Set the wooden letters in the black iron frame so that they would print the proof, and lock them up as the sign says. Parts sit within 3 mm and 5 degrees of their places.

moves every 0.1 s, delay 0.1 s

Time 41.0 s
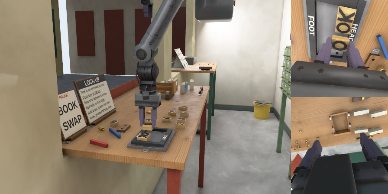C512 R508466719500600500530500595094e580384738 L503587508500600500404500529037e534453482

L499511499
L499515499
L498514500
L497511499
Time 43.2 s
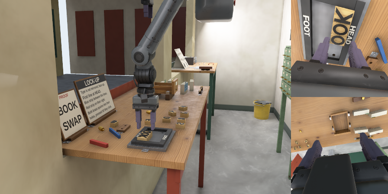C512 R508466719500600500530500595094e580384738 L501588508500600500403500524047e533456483

L465500538500461500500
L462502541500458500500
L462503541500457500500
L462503541500457500500
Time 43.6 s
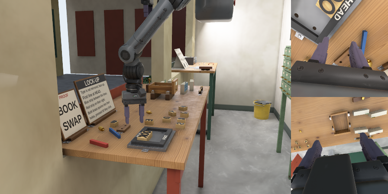C512 R508466719500600500530500595094e580384738 L487587524500600500405500470050e527465488

L462502541500457500500e476528529
L462502541500457500500e474526533
L467502536500462500500
L475502527499471500500
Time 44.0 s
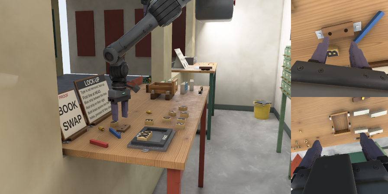C512 R508466719500600500530500595094e580384738 L470589542500600500443500418050e517478501

L485501516499482500500
L494500507500492500500
hold
L500500499
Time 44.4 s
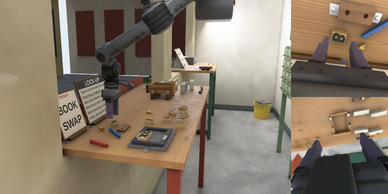C512 R508466719500600500530500595094e580384738 L463589551500600500470500405050e513484509

hold
L500505501500501500500
L502514501500503500500
L503519501500503500500
